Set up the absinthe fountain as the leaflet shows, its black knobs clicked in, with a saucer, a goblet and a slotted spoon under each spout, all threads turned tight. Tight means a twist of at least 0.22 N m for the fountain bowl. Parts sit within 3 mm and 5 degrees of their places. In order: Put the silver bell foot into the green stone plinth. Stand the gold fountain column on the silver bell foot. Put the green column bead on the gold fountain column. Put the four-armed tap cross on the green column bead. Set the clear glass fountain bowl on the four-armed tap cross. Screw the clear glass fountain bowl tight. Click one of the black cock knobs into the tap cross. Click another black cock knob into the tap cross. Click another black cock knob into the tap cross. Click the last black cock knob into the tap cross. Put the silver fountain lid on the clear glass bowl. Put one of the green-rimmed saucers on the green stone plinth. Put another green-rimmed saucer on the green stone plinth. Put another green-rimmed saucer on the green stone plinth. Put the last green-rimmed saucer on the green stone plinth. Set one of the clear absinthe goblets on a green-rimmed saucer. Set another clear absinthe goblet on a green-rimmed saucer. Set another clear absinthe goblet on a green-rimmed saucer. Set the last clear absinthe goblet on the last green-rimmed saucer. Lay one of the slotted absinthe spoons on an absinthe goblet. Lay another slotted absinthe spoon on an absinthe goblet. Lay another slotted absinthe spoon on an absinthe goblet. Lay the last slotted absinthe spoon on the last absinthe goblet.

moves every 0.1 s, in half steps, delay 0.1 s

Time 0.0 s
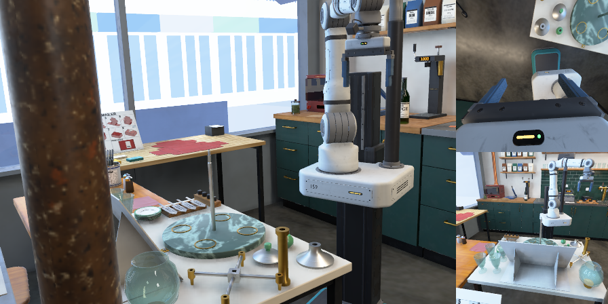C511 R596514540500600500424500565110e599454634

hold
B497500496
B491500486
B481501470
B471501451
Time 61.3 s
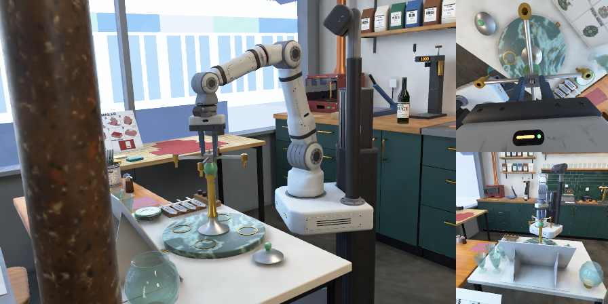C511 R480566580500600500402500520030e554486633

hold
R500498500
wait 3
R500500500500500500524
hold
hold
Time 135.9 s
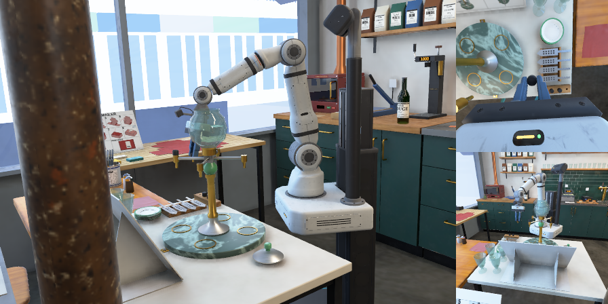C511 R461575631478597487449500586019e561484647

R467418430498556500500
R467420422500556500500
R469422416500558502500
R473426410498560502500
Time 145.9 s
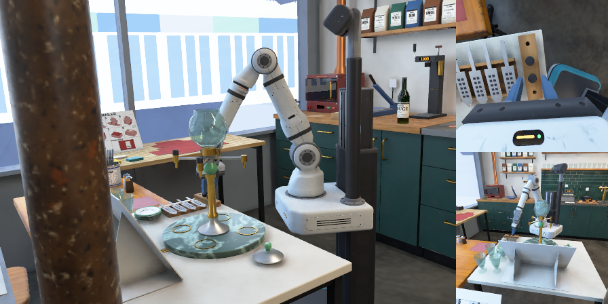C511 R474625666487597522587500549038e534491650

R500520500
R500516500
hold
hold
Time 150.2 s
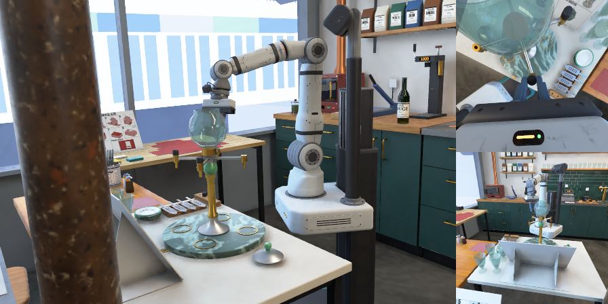C511 R487555608488596476409500543019e581483651

hold
R500504502
R500514506
R500522506
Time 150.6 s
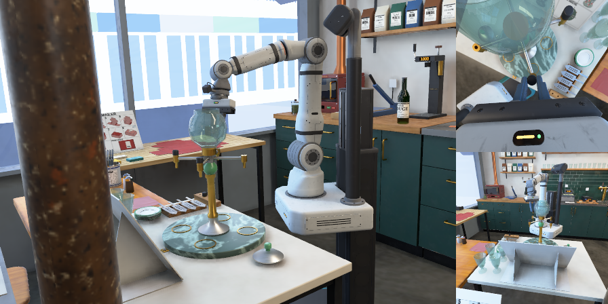C511 R486555608489597476409500542019e581483651

R500522502
R498518498
R498512496
R498510496
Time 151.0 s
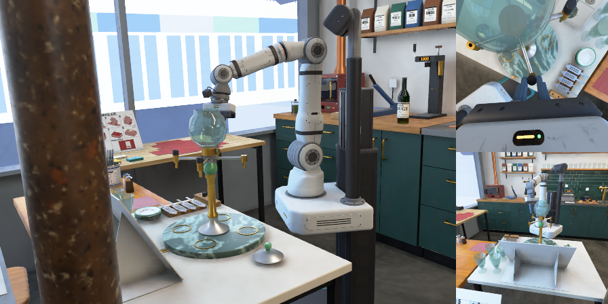C511 R486559608489597476410500543019e580483650

R500508498
R500510500
R500512500
R500514498
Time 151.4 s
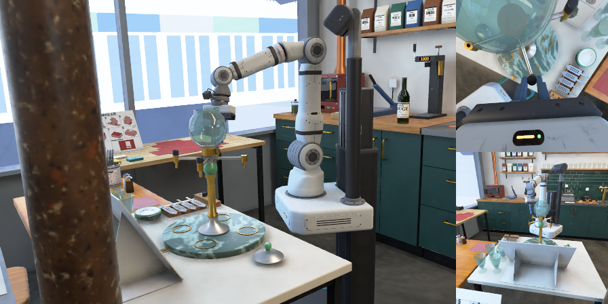C511 R486560608489596476410500543019e580483650

hold
hold
hold
hold
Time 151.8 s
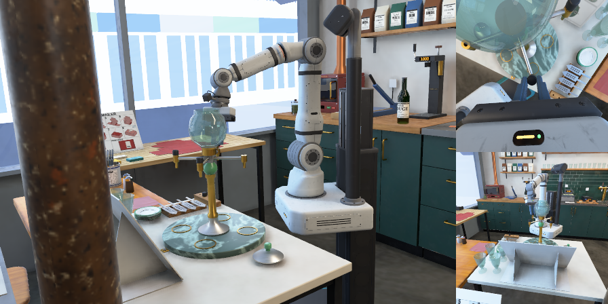C511 R486562608489597477410500543019e579483650

R500506500
R500512502
R500516502
R498520502
R498522502
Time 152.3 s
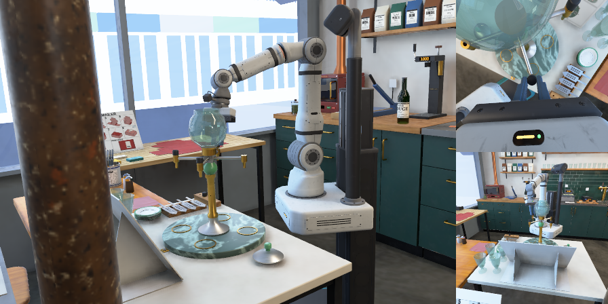C511 R486563608488596476409500543019e579483650

R498522502
hold
hold
R500506500
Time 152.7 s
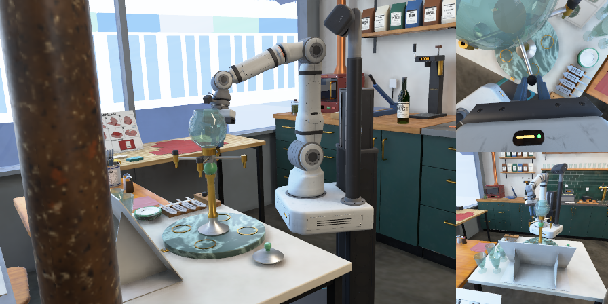C511 R486564608488596475409500543019e579483650

R500498500
R500496500
hold
hold
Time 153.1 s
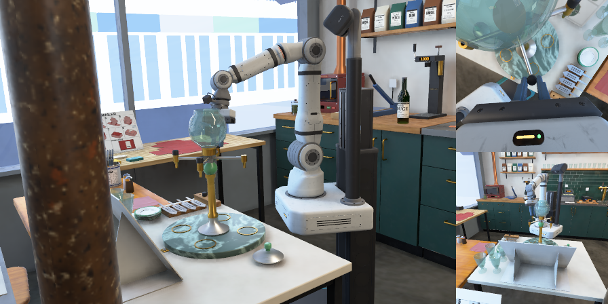C511 R486564608489597477410500543019e579483650

R500496500500500500519
hold
hold
hold
hold
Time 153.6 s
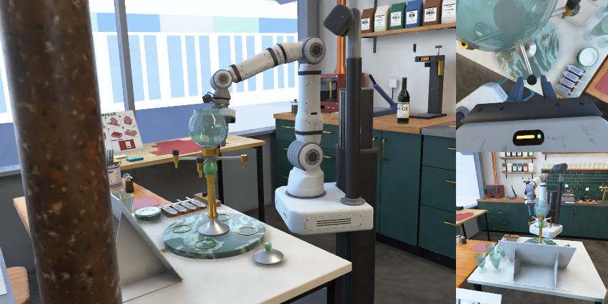C511 R486563608489597477410500543038e579483650

hold
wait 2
R500474502
R498450504502500500500
R490438520508506496500
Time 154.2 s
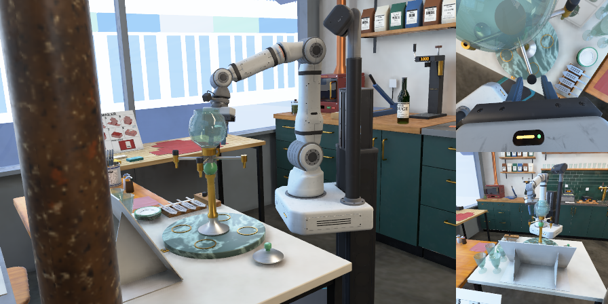C511 R486559609489597477410500543038e580483650

R483454540516512492500
R471488568514518492500
R469524590510522494500
R471558600502522498500
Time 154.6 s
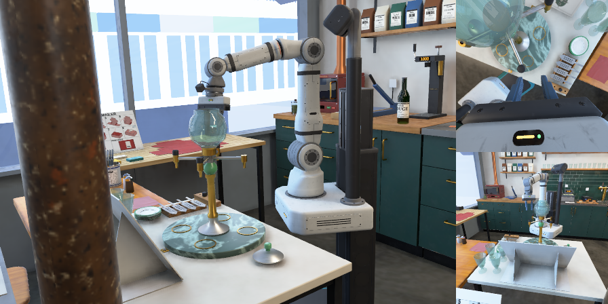C511 R481555621492599486415500552038e577483649

R473578596496518504500
R475590590494516506500
R477594588494516506500
R477598586496516504500
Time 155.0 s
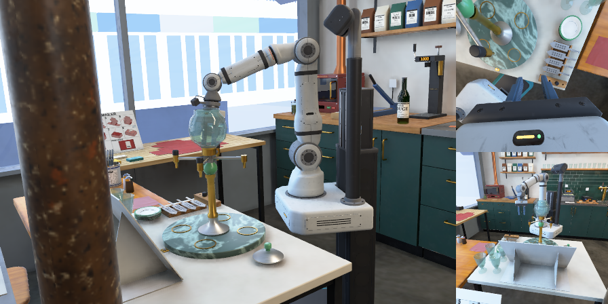C511 R476571639488598483422501562038e572483648

R477600584496516506500
R479602582498518504500
R479604580498518504500
R481606578498518504500
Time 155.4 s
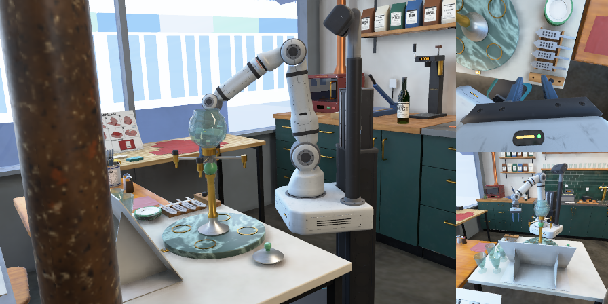C511 R473589654484597482429501570038e563483649

R483606576500518504500
R485608572500516502500
R487604564500516502500
R491588546500512500500
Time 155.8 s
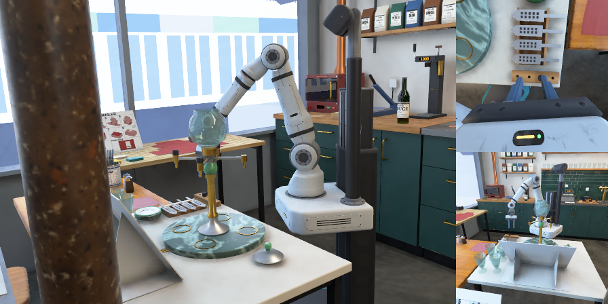C511 R469613670480597483438501579038e542488658

R496564528502508500500
R498536512
hold
hold
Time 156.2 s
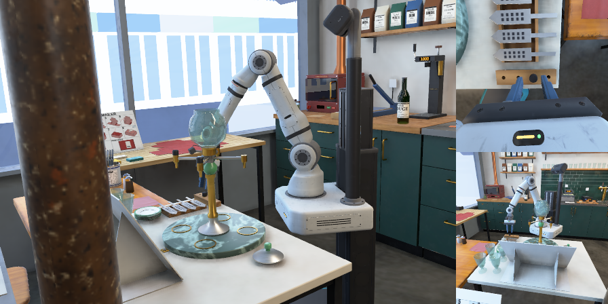C511 R468621674480597484441501581038e535491662

hold
R500500500500502500500
R500502502
R502512504
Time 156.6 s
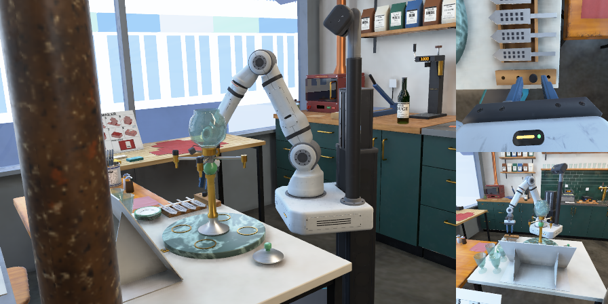C511 R469621674479597485442500581038e535491662

R502524506500502502500
R502528504
R500526502
R500522500
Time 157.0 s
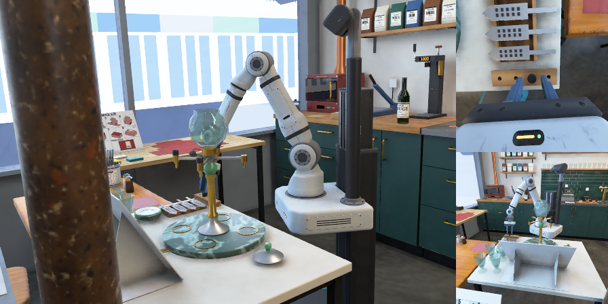C511 R469626675478596485442500582038e532493664

R500520500
R500512500
hold
hold
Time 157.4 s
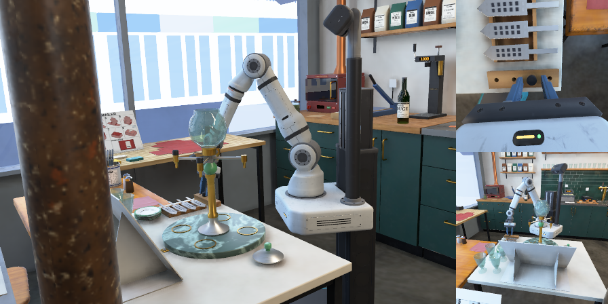C511 R469629675479597485442500582038e529494664

R500500500500500500462
hold
hold
hold
hold
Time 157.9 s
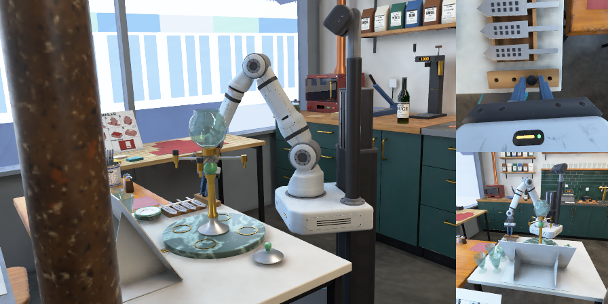C511 R469629675479597485442500582020e529494664

hold
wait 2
R502482500
R502462498
R502442490500502500500
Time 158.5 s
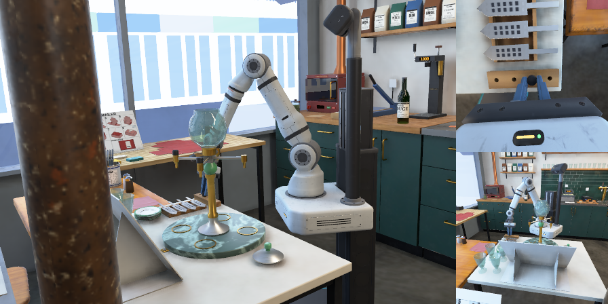C511 R469627675479597485442500582019e532493663

R500434478500506500500
R499418458500512500500
R501404442500514500500
R503396430500516500500
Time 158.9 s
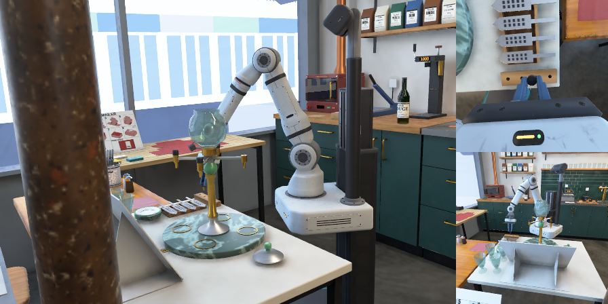C511 R469613669478597486447500585019e545487656

R503396426500518498500
R503398424498520498500
R503398422498520500500
R505398422498518500500
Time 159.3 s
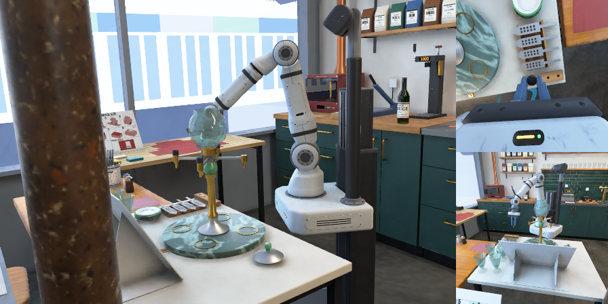C511 R469592654477597490458500591019e563483649

R505398422498518500500
R507398422498520500500
R509400422498520500500
R511400420500520500500
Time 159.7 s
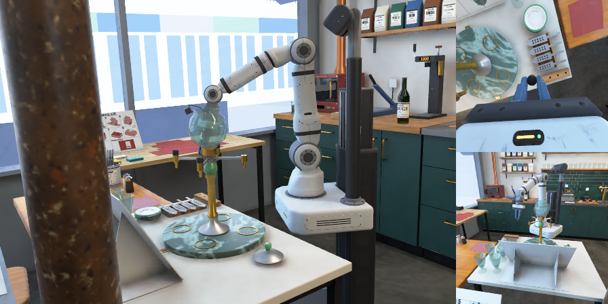C511 R470571639475597493471500596019e574483648

R513400420500520498500
R517400422498520498500
R523402422498522500500
R529404422498522500500
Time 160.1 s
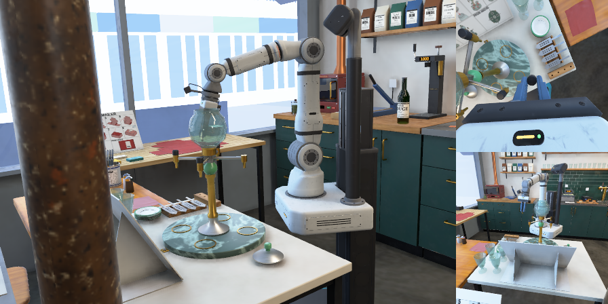C511 R474551623474597496484499599019e579483650

R535406421498522500500
R545410423498520500500
R555416423498520500500
R567432419500518500500
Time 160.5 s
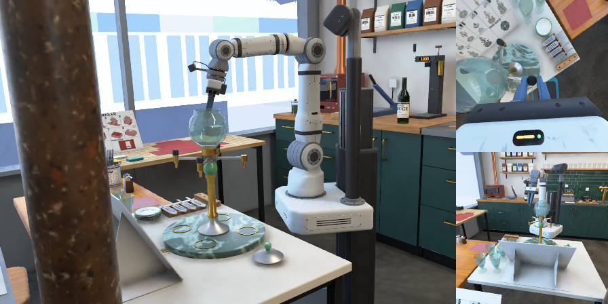C511 R481533607473596500499500600019e579483652

R575454415500514498500
R581490411500502498500
R579526413498490498500
R565566421498480498500
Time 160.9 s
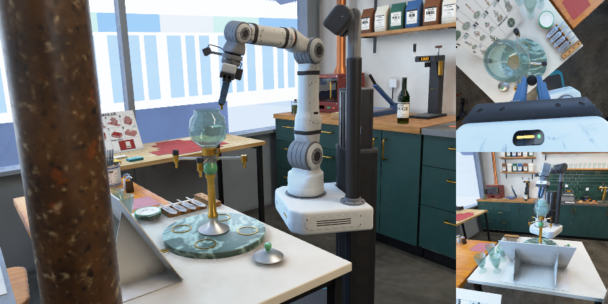C511 R494525592473596503507499600019e579483653

R549592431498474498500
R535610443500476498500
R527610454500478498500
R520592466498484498500
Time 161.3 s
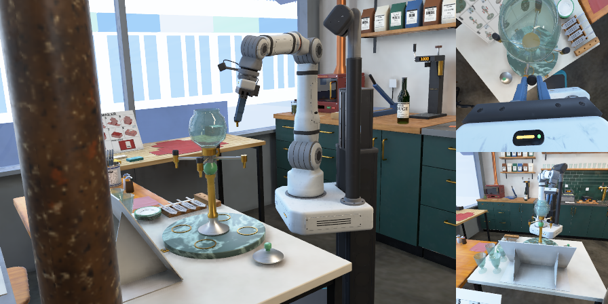C511 R506543577474596499491499600019e577483653

R512568478498490498500
R506536490498494500500
R502514496
hold
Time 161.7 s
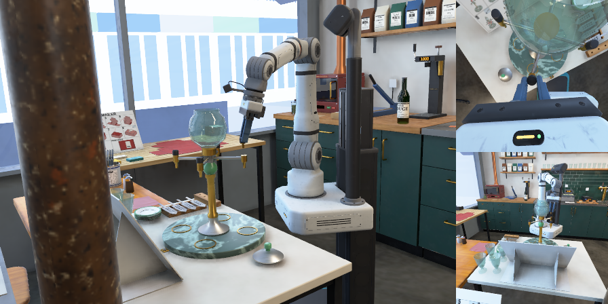C511 R508555573474597496485500599019e576483652

R500500500
hold
R502506500
R506516500
R506522500
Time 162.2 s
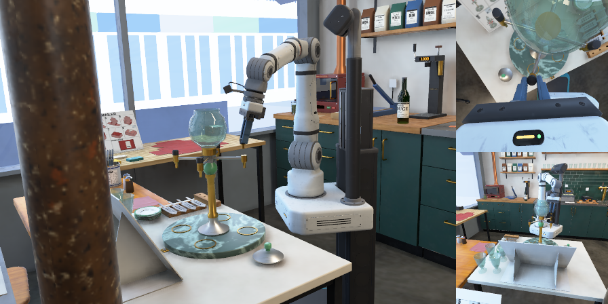C511 R509556573474597496484500599019e576483652

R502522500
R498518500
R496514500
R496510500
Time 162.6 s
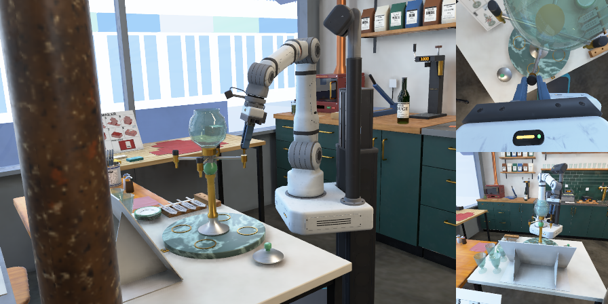C511 R509560573474597496484500599019e575483651

R498508500
R498510500
R498512500
R498510498
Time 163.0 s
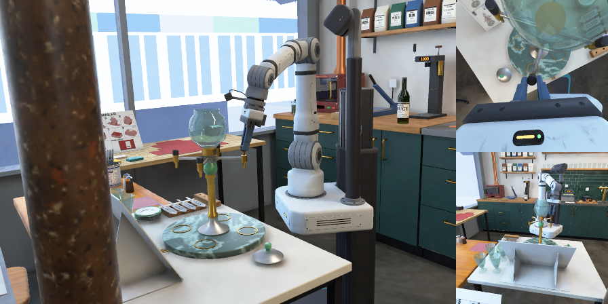C511 R509561573474597496484500599019e575483651

hold
hold
R498502498500500500500
hold
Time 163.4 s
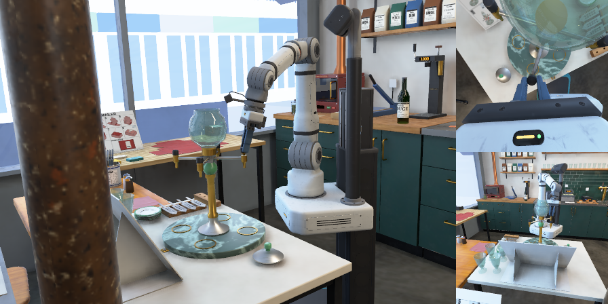C511 R509562573475597496484500599019e575483651

hold
R500506500
R500512500
R502516502
R500520500
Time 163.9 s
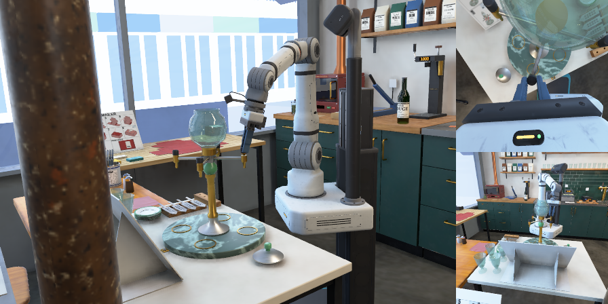C511 R509563573474596496484500599019e575483651

R500522500
R500520500
R500516502
hold
